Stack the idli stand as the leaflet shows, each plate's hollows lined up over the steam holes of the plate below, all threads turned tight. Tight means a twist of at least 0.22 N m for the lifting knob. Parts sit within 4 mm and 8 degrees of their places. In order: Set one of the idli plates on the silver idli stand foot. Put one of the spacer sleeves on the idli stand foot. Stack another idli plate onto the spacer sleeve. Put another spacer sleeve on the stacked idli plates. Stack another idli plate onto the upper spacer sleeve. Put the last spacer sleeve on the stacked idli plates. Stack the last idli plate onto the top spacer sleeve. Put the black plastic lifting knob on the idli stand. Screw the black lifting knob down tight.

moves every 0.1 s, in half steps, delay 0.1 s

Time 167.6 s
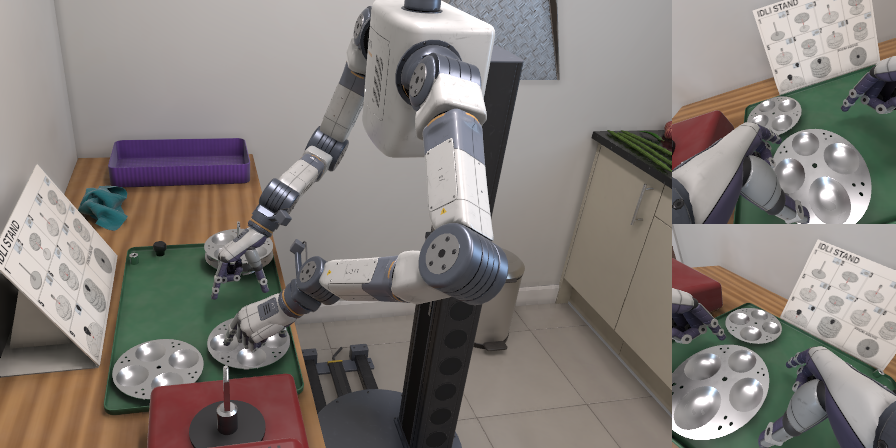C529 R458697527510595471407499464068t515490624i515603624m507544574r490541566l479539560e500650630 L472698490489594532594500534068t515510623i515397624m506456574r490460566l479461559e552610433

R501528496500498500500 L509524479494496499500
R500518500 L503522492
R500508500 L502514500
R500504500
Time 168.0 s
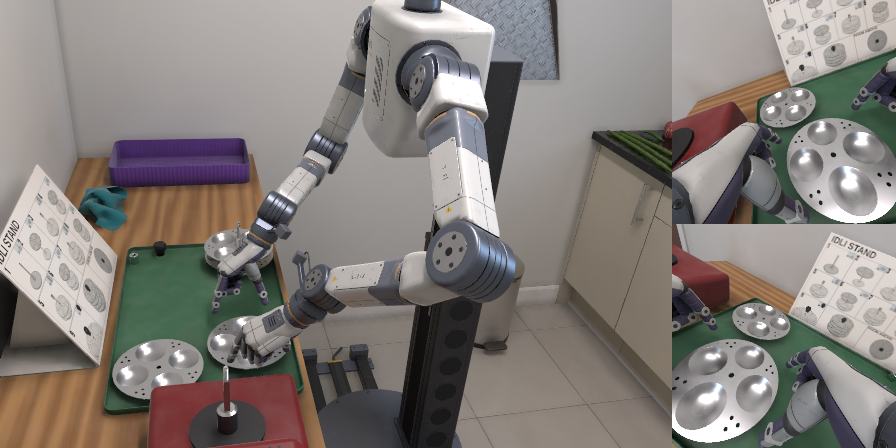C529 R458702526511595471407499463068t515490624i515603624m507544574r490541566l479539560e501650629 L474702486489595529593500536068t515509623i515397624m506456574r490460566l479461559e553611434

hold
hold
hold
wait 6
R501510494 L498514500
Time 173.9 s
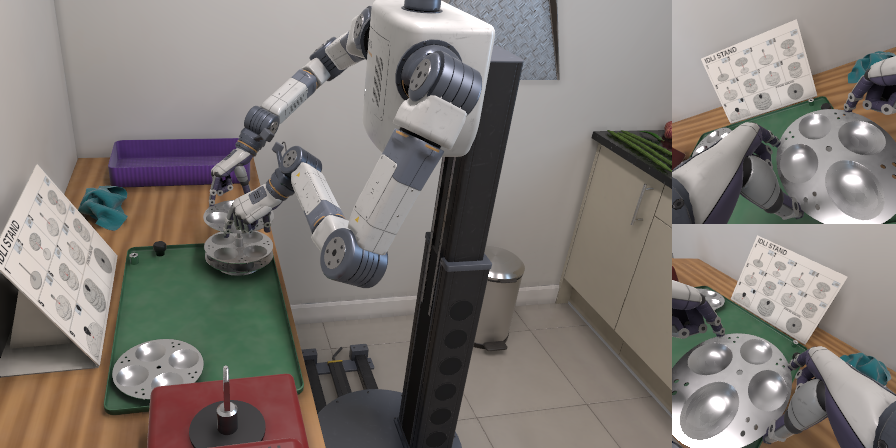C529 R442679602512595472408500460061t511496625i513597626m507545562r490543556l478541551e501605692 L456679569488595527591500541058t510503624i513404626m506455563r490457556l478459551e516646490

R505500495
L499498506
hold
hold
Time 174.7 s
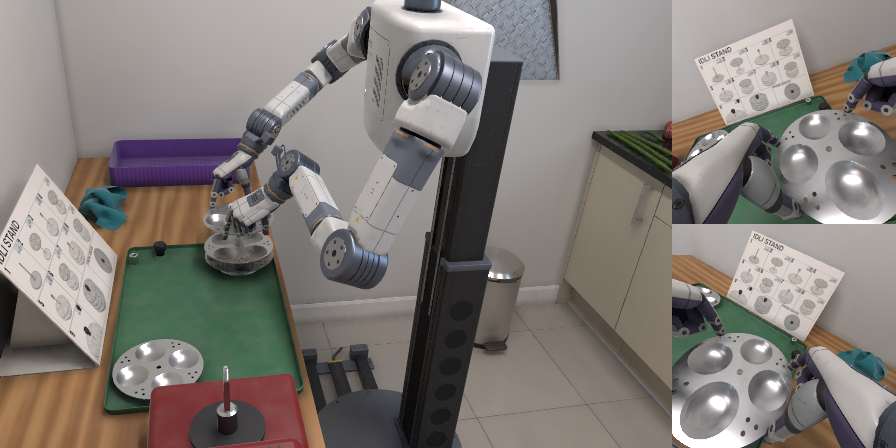C529 R442681603511595472407500464060t511496625i513597626m507545562r490543556l478541551e502607691 L455681569489595528593500536058t510503624i513405626m506455563r490457556l478459551e516646488

R507512493 L495512503
R505508493 L497510506
R503508492 L499508506
R503508492 L499508506
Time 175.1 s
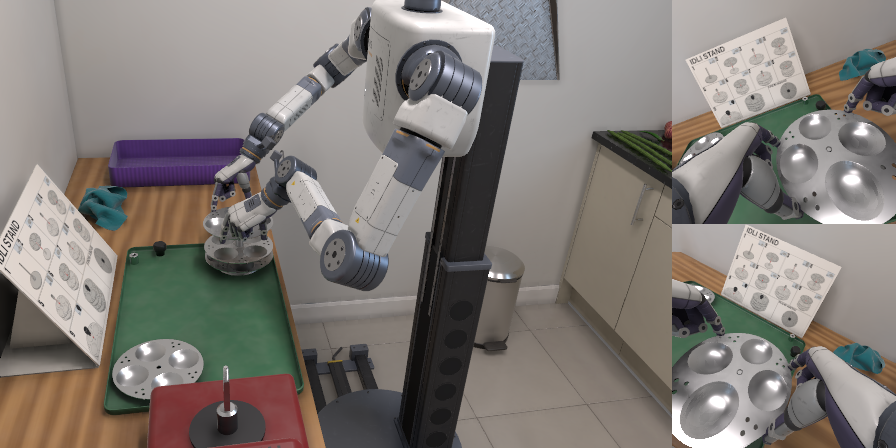C529 R443684603510595471405500468061t511495625i512597626m507545562r490543556l478541551e504609690 L454683568490595529595500533058t509503624i513404626m506455563r490457556l478459551e516645486

hold
R505500493
hold
hold
hold
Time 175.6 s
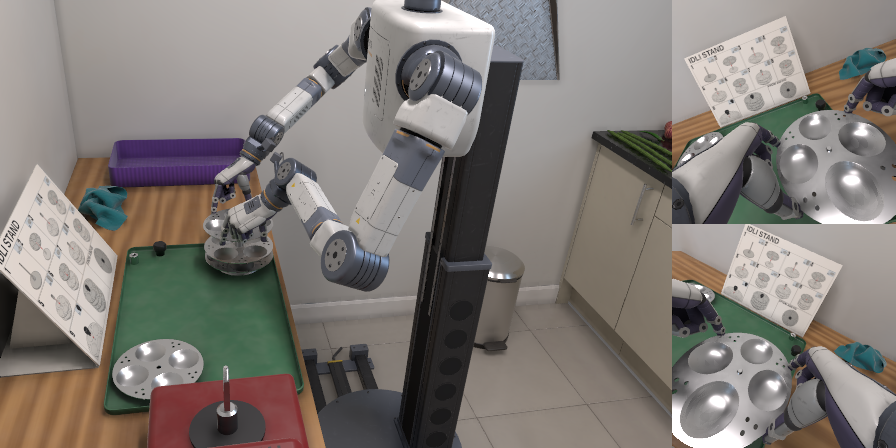C529 R443684603510595471405500468061t511495625i512597626m507545562r490543556l478541551e504610690 L454684568490595529595500533058t509503624i513405626m506455563r490457556l478459551e517645486

R503512492 L501512506
R503524492 L501524506e499502504
R505534493 L501534506e501502504
R503536494 L499536508e503502507
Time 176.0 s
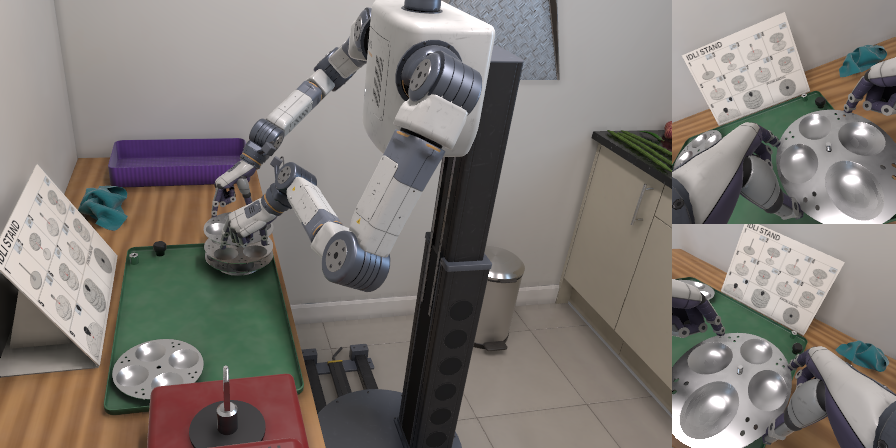C529 R443689603510595472405500468061t511495625i513597626m507545562r490543556l478541551e504612689 L454689568490595529595500533058t509503624i513405626m506455563r490457556l478459551e517646486

R503530494 L501532506
R503520492 L499520506
R503510492 L499508506
hold
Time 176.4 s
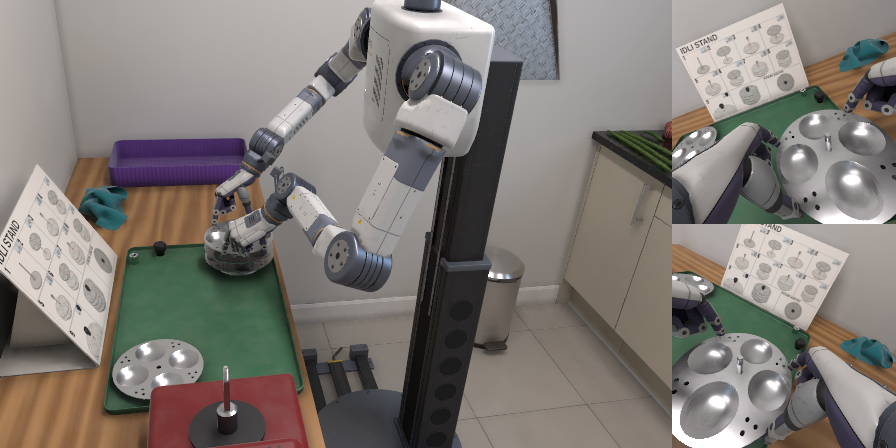C529 R443694603510595471405500468061t511495625i513597626m507545562r490543556l478541551e505615688 L454693569490595529595500533058t509503624i513404626m506455563r490457556l478459551e518646486

L501500506
hold
R505500495t503505501i502494501
R502500500t501502501i501498501 L502500498t505498501i502502501m500500502r500501502l500500501
R499500508t500499500i500501500 L505500491t505504500i502495499m500501507r500502507l500501503
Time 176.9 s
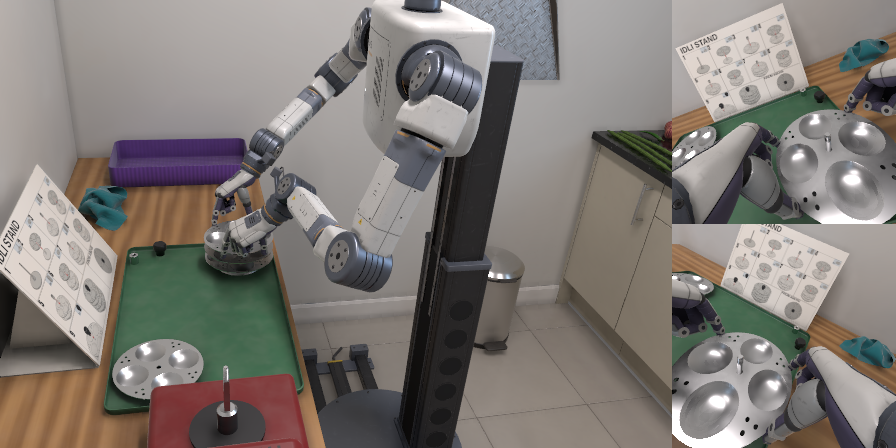C529 R443694603510595471405500468061t511495625i513597626m507545562r490543556l478541551e505615688 L455693568490595529595500532058t510503625i513404626m506455564r490457556l478459551e518646486

R496500516t500497499i500503499 L506500485t505509499i502491498m500500508r500502506l501502507
R493496519t500496499i500504499 L507498481t503510498i501490497m500500506r500502508l500501504
R493486517t501495499i501507498m500499504r500500503l500500502e492476513 L507486483t501506498i501494498m500500505
R496474514t503496499m500498507r500499504l500499503e492472513 L506476487r500501503l500500502
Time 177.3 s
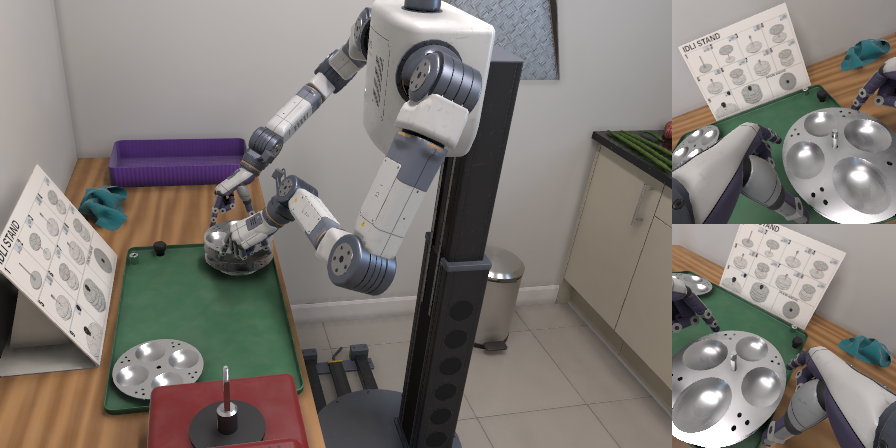C529 R442693606510595471406500467066t511492624i513601625m507545562r490543556l478541551e504613689 L456693565490595530595500532071t515511623i515396624m506456571r490460564l478460557e520646484

R497470510t503497499i502503499m500499509r500498507l500498506e496474514 L503472490r500500501
R497474508t502497499m500499507e497478510 L503474492
R499484504m499500505r500500504l500500503 L501484496498500500500l500500501
Rt501499500r500500502l501500502 Ll500500501
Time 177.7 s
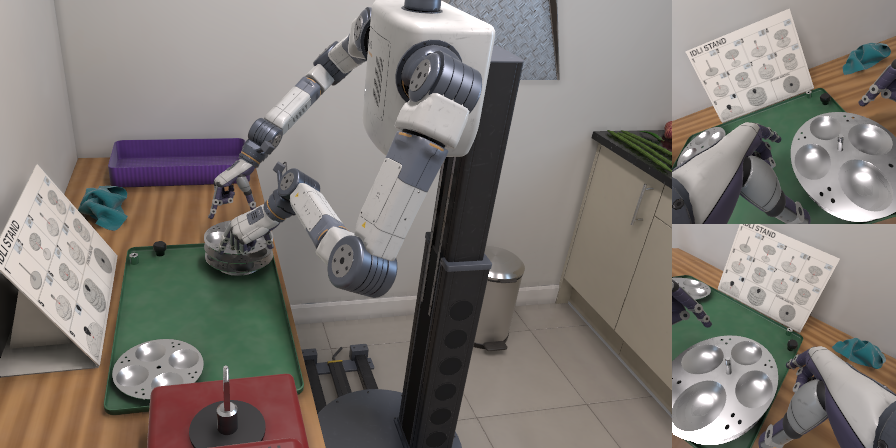C529 R442687608510595471406500467069t514488623i515602625m507543572r490541563l478539557e503607692 L457687563490595529595500532072t515512623i515395623m506456574r490460566l478460558e519645481

Rr500500502
Rl500500502
Rr500500502l500500501
Rl500500501
Rm500500501
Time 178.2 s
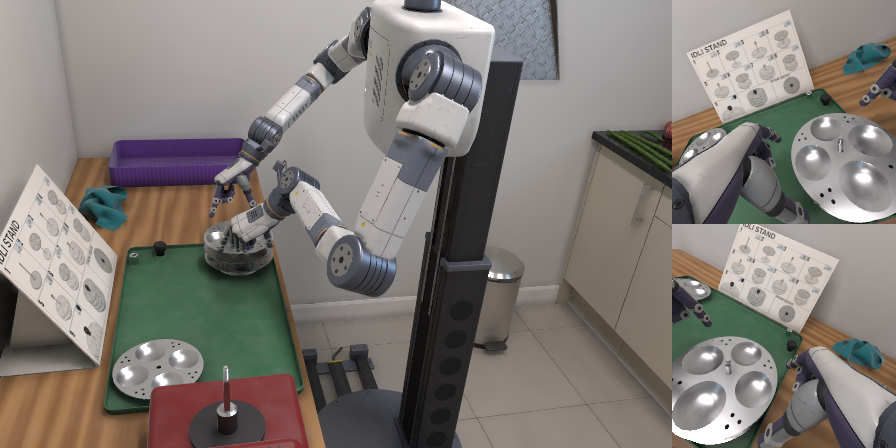C529 R442687608510595471406500467069t515488623i515602625m506543574r490541566l478539559e503607692 L456687564490595529595500532072t515512623i515395623m506456574r490460566l478460559e519645481

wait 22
R498500498500502500500t500502500i500499500 L500500498t500498501i500502501
R490498497500506500500t500516501i500489500 L496502487502500500500t500492502i500509502
R483494491500510500500i500489500 L492504474502498502500t500487503i500513503m500500499r500499499l501500499
R473488488500518500500t500514500 L486506457504496503500t500492501i500509501m500500501r500499500l501501500
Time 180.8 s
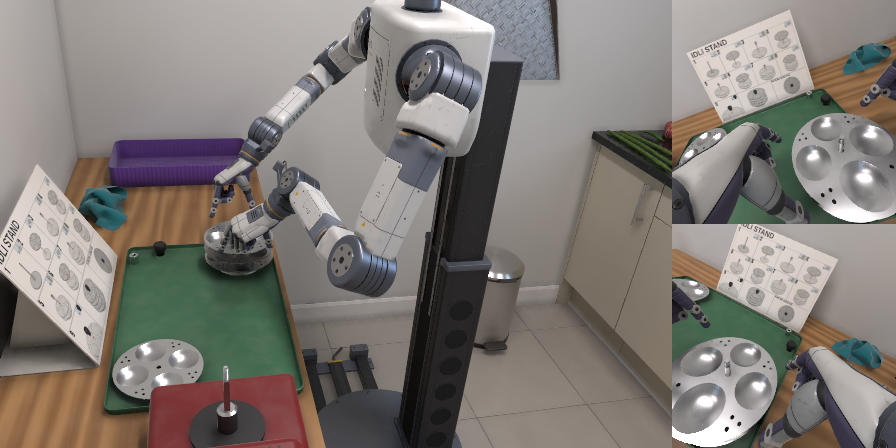C529 R440687608509595471405500470057t515497624i515594626m506543574r490541566l478539559e503608691 L456687562490595529595500532065t515508624i515400625m506456574r490460566l478460559e520644479

R464486481498524500500t500513500i500491499 L480506442506496503500t500495500e509484453
R453486477498530502500t500514500i500488500 L474508427508494503500t500499500i500501500m500500501e513478441
R445490474500534502500t500515500i500487500 L470510417508494503500t500493501i500507501m500500497r500500498l500499498e517474440
R445496474500536500500t500506500 L469512412508492503500t500499500i500499500m500500499r500500501l500500501e523472441
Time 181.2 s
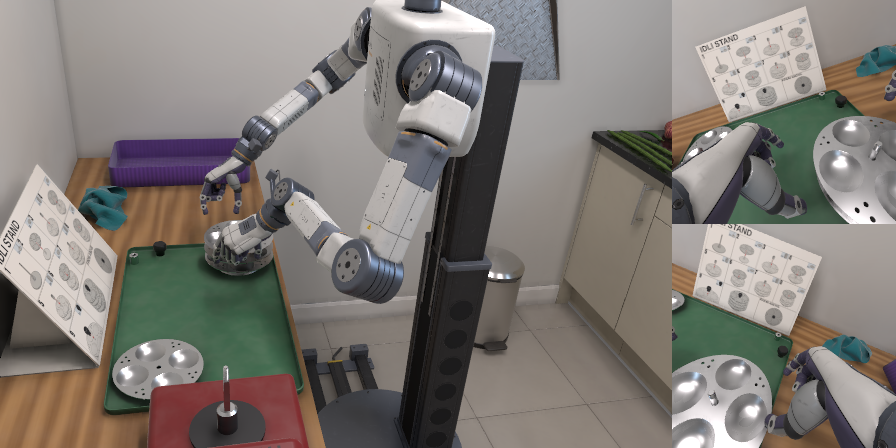C529 R433685604504595468401499485037t515511624i515584625m506543574r490541566l478539559e503614687 L452689552487594532594501535055t515501625i515406625m506456575r490459566l479461559e522642471

R446504472500538500500t500503500m500500499r500500499 L467512408509492505500t500501499l500500501e523470443
R446512472500536502500i500496500m500501500r500499500 L469512410509492505500t500503499m500500502
R444518471500536502500t500502500i500496500 L470512406507492505500
R444520471500536500500t500499500i500499500 L467512408508492503500
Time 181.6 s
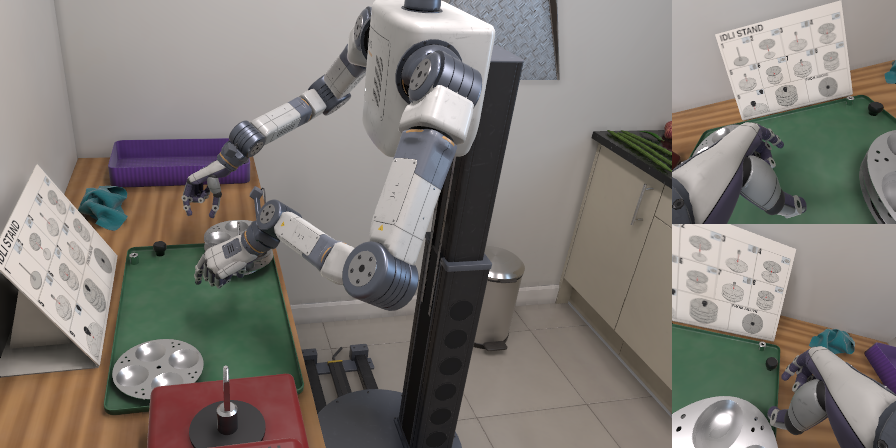C529 R421685599496595468401499511026t515519624i515576625m506543574r490541566l478539559e500627676 L445691533483591537591501540054t515500624i515406626m506456574r490459566l479461560e526636459

R446522472498536500500t500505499i500495499m500500499r500500499l501500499 L467512408510492503500
R446522472498538502500t500502500i500499500m501500500r500501500l501500500e475542421 L467510408509492505500e512470461
R445522474500538502500t500504500i500496500r500500499 L469512410507494505500
R446522472500536500500t501506499i501493499m500500497r500500497l500500498 L469512410508494503500
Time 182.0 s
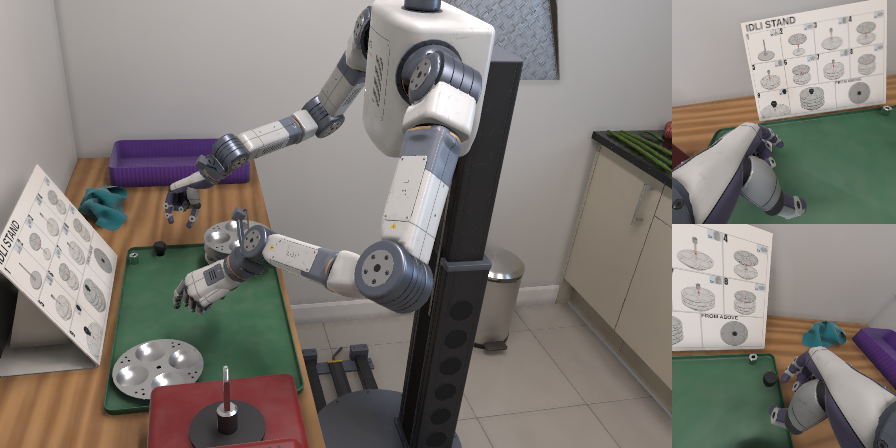C529 R408690592486594469408499540021t515522624i515572625m506544574r490540566l479539559e494640655 L437694512477588542589501546054t515500624i515406626m506456575r490459566l479461560e530628449

R446524472500536500500t500501500i500498500m499500500r499500500l500500501 L469512408508492503500
R444522471500536502500t500498500i500502500r500500501 L469510410507492505500
R446522472500536502500i499505501m500500502 L470512415507492505500
R451518476500532500500 L473510425508494503500
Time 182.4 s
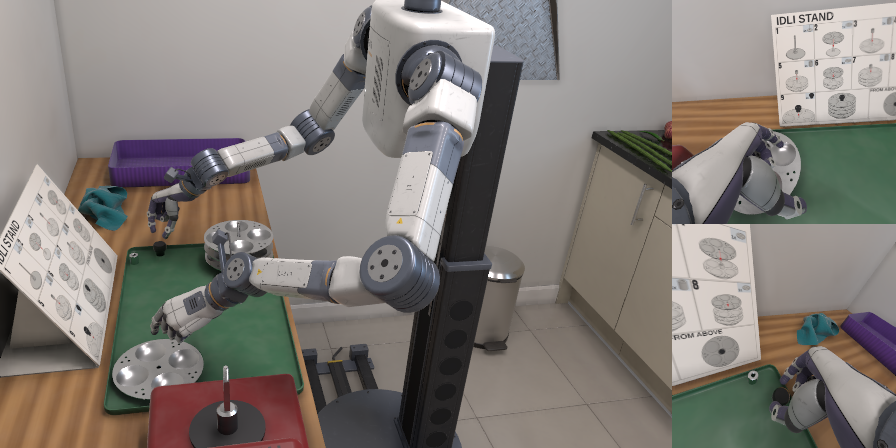C529 R397694587480594473420500560018t515524624i516569625m506543573r490540565l479539559e490643641 L431696496473585545587501550054t515500624i515406626m506456575r490459566l479461560e532625446

R461516480500526500500 L479508436506494503500e492482489
R472512486500520500500 L486506455504496503500
R481508489500514502500 L490502472
L496502487
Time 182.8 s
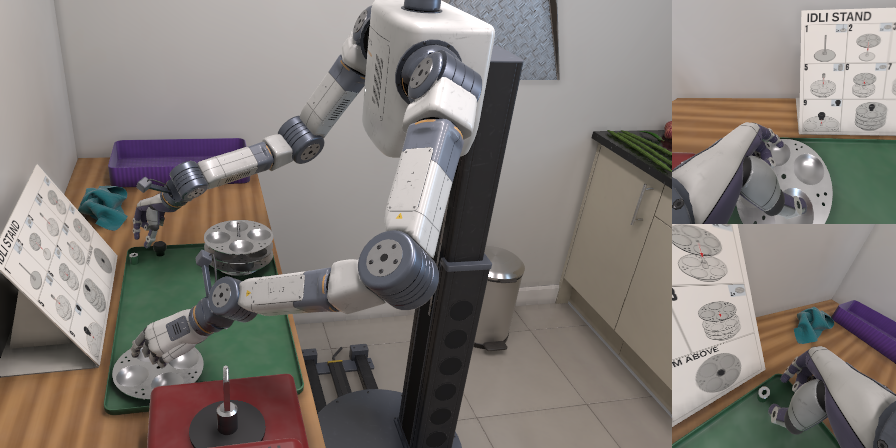C529 R389698583475594477433500574022t515521624i515572626m506544574r490540566l479539560e484642627 L426697482469582548585500553054t515500624i515406625m506456575r490459566l479461560e530622444

hold
R500500502
hold
hold
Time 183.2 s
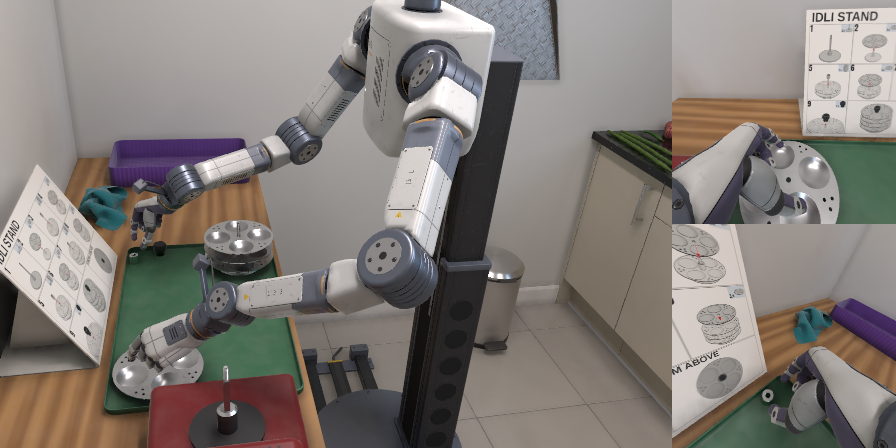C529 R387698583473594478435500576022t515521624i515572626m506544574r490540566l479539560e483642624 L425698481469582548584500554054t515500624i515406625m506456575r490459566l479461560e530622444

hold
R496508497
R493520495
R489530490
R487534490
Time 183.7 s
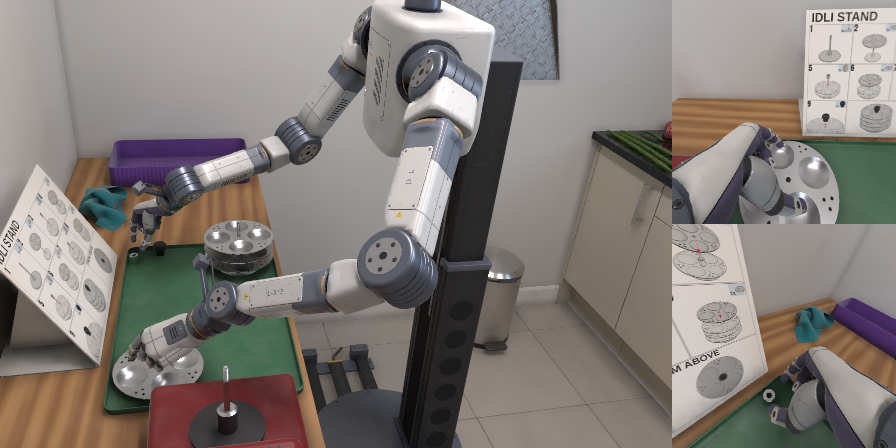C529 R387700582473594478435500576022t515521624i515572626m506544574r490540566l479539560e482642623 L425698481469582548584500554054t515500624i515406625m506456575r490459566l479461560e530622444

R491530493
R493526495
R495520495
R496516497
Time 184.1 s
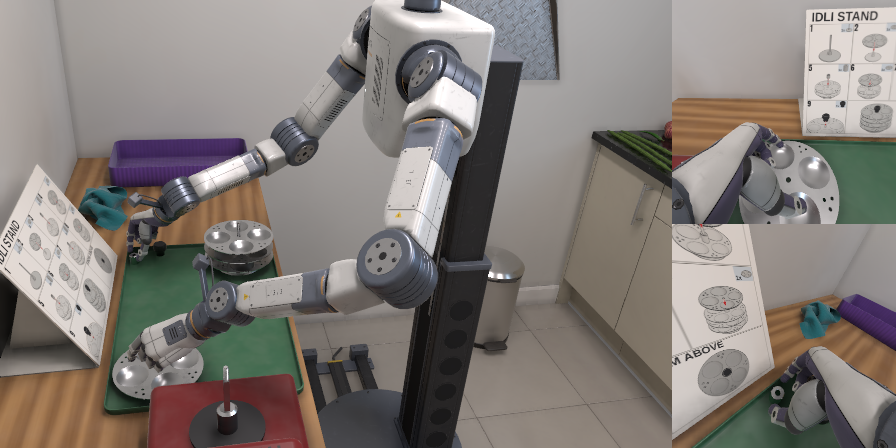C529 R384707581473594478435500576022t515521624i515572626m506544574r490540566l479539560e480641618 L425698481469582548584500554054t515500624i515406625m506456575r490459566l479461560e530622444

R500512498
R500510498500500498500
hold
hold
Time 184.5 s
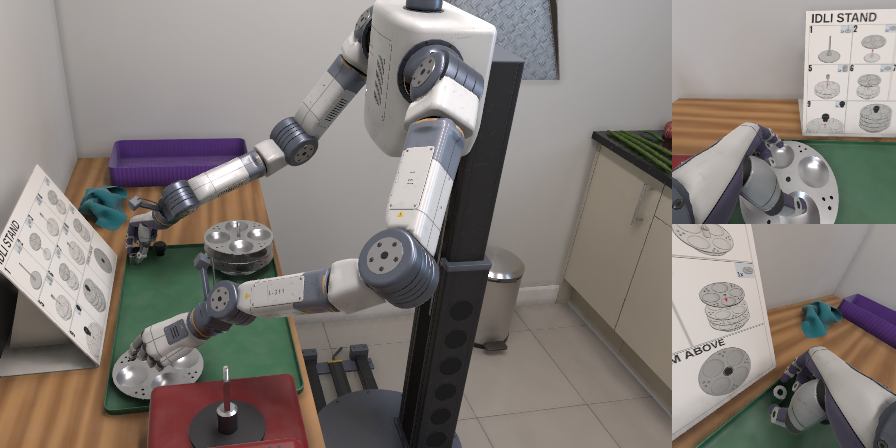C529 R384708580473594478435499576021t515521624i515572625m506544574r490540566l479539560e479640617 L426697481469582548584500554054t515500624i515406625m506456575r490459566l479461560e530622444

Rt500505500i500496500
hold
hold
Rt500504500i500495500
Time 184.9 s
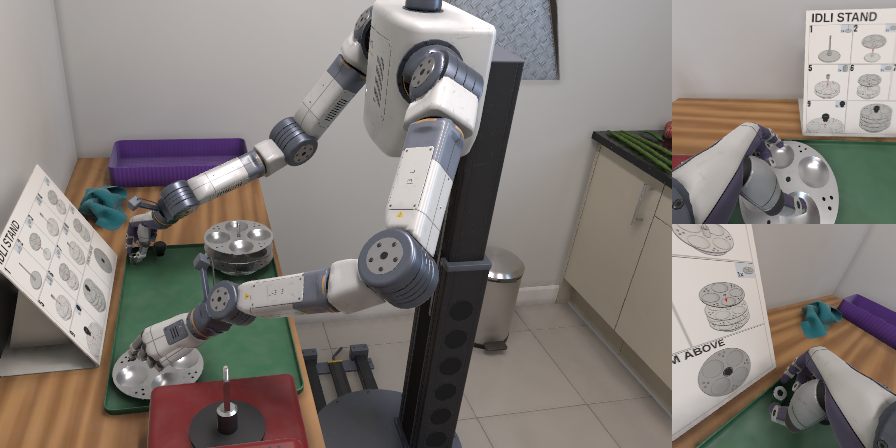C529 R384708580473594478435498576018t515524624i515571625m506543574r490540566l479539560e479640617 L426697481469582548584500554054t515500624i515406625m506456575r490459566l479461560e530622444

hold
Rt500503500i500495500
Rt499503500i500495500
Rt500503500i501495500
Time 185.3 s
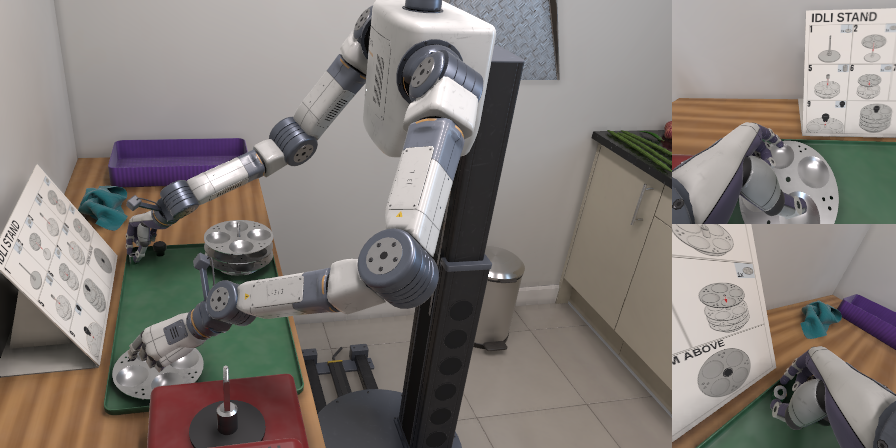C529 R384708581472594479435498576012t515529624i515568625m506543574r490540566l479539560e479640617 L426697481469582548584500554054t515500624i515406625m506456575r490459566l479461560e530622444

Rt500503500i501494500
Rt500503500i500495500
Rt500499500i500499499
Rt500504499i500494498r500500499l500500499
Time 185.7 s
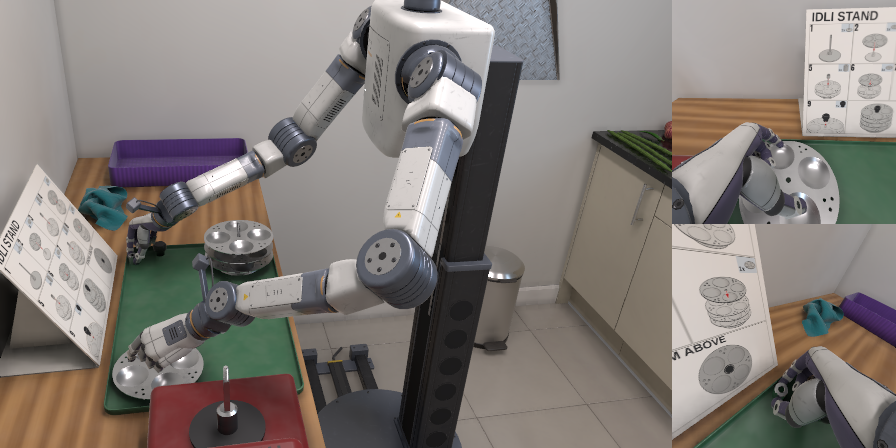C529 R384709580474594478435500576008t515531624i516563626m506543574r490540566l479539560e479640617 L425698481469582548584500554054t515500624i515406625m506456575r490459566l479461560e530622444

Rt501510497i501490497m500500497r500500497l500500497
Rt502515496i502487496
Rt502514496m500500497r500500497
Rt502514496i502488496m500500497r500500497l501501498
